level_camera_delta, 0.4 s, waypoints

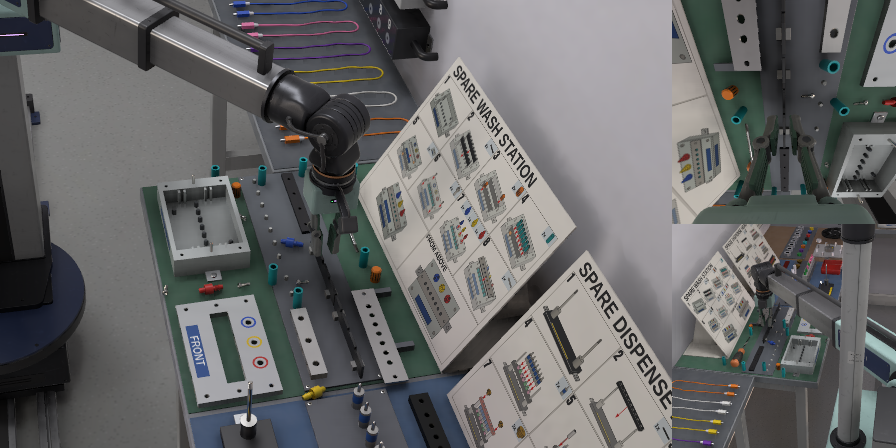R 77 1071 1163, 0 100 0, -96 0 -30, 15. Base. Camera 1137, 6 66 75, 100 -9 0

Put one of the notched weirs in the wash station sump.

R501532497499504499500 B500500500
